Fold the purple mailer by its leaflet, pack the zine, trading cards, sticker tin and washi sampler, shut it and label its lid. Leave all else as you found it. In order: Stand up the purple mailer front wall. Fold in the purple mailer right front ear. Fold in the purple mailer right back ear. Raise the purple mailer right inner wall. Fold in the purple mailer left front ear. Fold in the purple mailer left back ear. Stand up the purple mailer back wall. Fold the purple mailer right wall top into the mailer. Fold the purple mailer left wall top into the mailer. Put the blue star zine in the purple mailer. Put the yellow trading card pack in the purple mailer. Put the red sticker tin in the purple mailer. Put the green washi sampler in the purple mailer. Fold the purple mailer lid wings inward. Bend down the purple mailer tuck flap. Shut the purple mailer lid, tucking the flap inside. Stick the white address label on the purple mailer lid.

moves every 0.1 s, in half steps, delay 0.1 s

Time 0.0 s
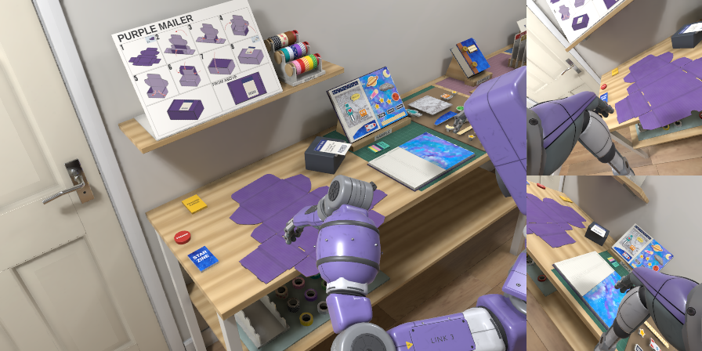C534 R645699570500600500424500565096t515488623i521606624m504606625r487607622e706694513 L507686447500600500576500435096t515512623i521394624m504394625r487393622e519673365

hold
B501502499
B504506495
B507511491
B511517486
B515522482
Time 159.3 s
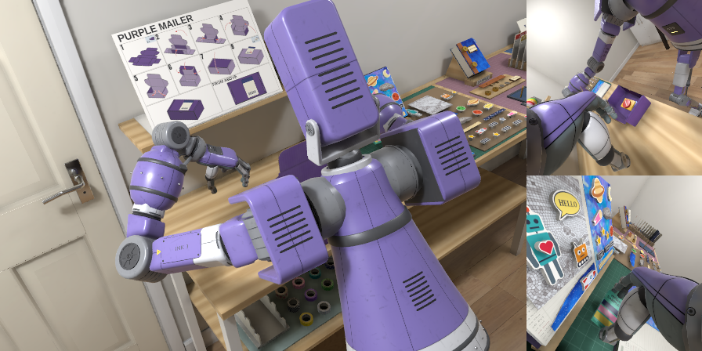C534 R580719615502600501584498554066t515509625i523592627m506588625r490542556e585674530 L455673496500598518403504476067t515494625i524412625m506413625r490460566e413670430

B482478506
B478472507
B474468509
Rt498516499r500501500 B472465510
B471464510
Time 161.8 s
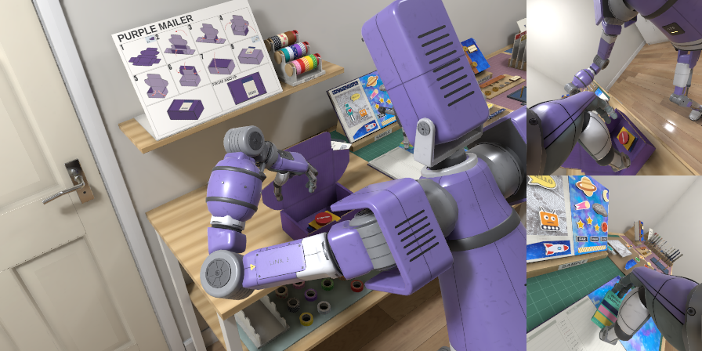C534 R602716596501600502552498585066t515509625i523592627m506588625r490543556e639680518 L498673482498598518405504468067t515494625i524412625m506413625r490460566e460670412

R433482402498436501500
R435480401498438501500
R435478401498438501500
R435478401497438499500
R434476403497438499500
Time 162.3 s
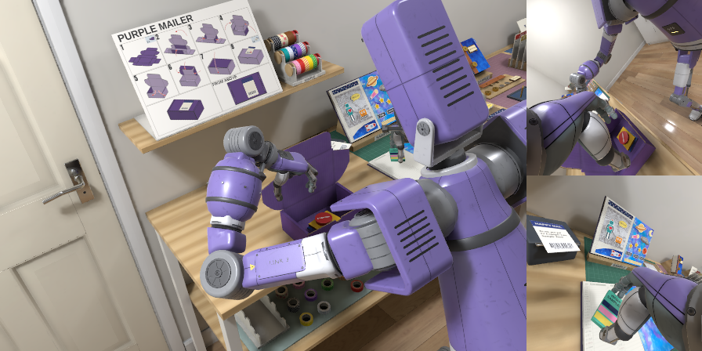C534 R584711570501600502498498600066t515509625i523592627m506588625r490543556e652680513 L498673482498598518405504468067t515494625i524412625m506413625r490460566e460670413

R434478408498438501500e507488502
R433478410498436501500
R432478415498436501500
R429482418496436501500
R430482425498436501500
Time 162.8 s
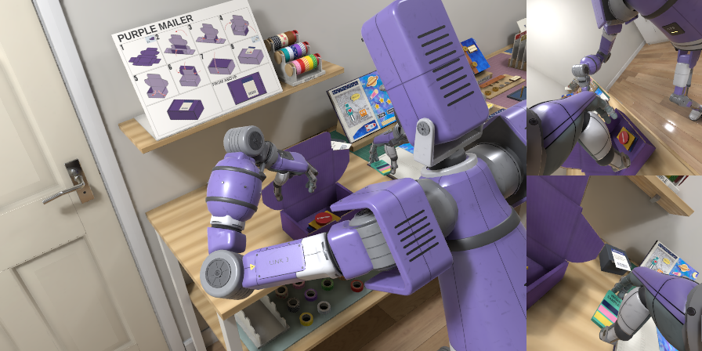C534 R567705546501600502445499583066t515509625i523592627m506588625r490543556e652678513 L498673482498598518405504468067t515494625i524412625m506413625r490460566e460670413

R430488431498438501500
R428492438498438501500
R424498444498438501500
R423502451500438500500
R422508453500438500500
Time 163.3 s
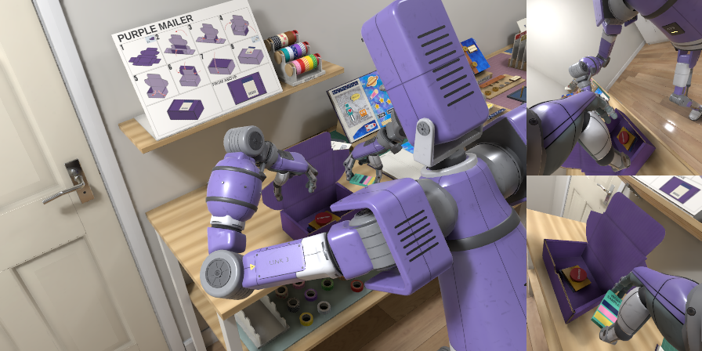C534 R548702529500600501408500540066t515509625i523592627m506588625r490543556e640681517 L498673482498598518405504468067t515494625i524412625m506412625r490460566e460670413

R421514458500440500500
R416524462498438501500
R412534468498438501500
R420552478501446502500
R433570483501454502500
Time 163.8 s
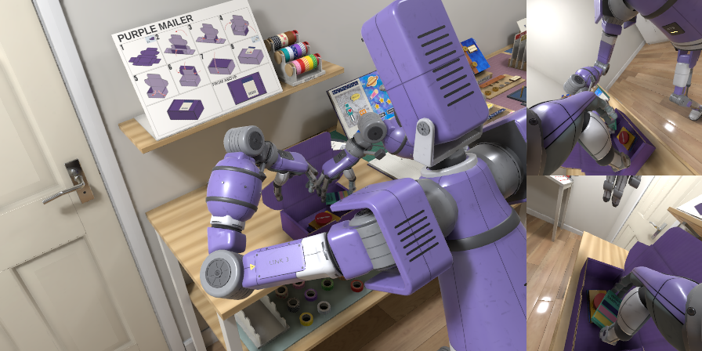C534 R527708518501600500401501484066t515509625i523592627m506588625r490543556e619684520 L498673482498598518405504468067t515494625i524412625m506412625r490460566e460670413

R460564490501470502500
R483540496
R498522501
R503514501
hold
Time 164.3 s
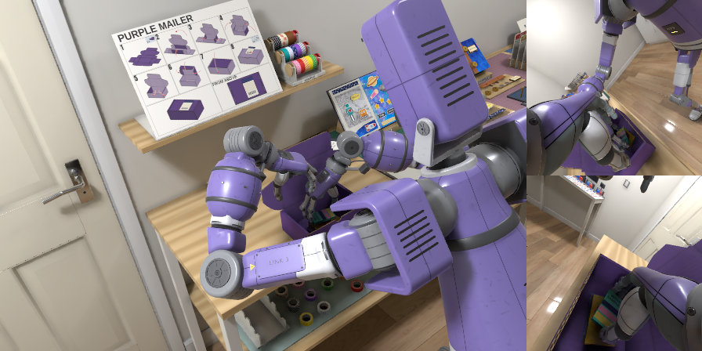C534 R517720515500600500407500462066t515509625i523592627m506588625r490543556e609688517 L498673482498598518405504468067t515494625i524412625m506413625r490460566e460670413

hold
R500502500t499513499m500488498 L473506513507518502500t500502500i500498500m500498500
Rt500505500i500499500m500495500 L444514526512536504500t500508500i500492500m500492500
Rt500499500i500501500m500501500 L431518533515544505500t500509500i500491500m500491500e504496526
Rt500499500 L431518533515546505500e497478525
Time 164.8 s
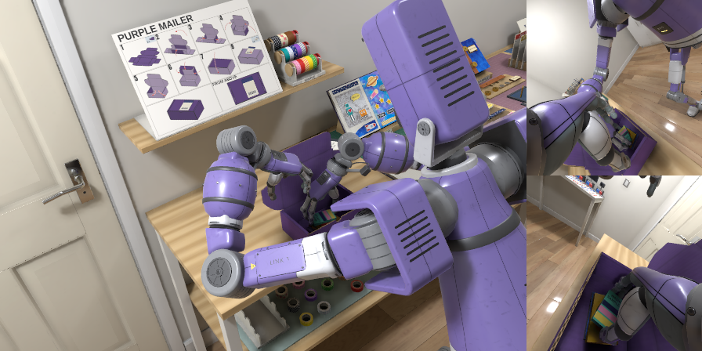C534 R517721515500600500407500462067t515509625i523592627m506588625r490543556e610689517 L492674485500597523402504480072t515497625i524409626m506410626r490460566e461670414

R500502500t500499500i500502500m500502500 L431516533516544507500e492464524
R503494501500498500500t500498500i500503500m500502500 L436514529516540507500e492460524
R514448503503492501500t500495500i500504499m500505500 L460508518510526505500e496472517
R532406505504482505500t500491500i500507498m500506500r500498505 Le498490507
R560398515508466510500t500492500i500506498r500497506 L500500500
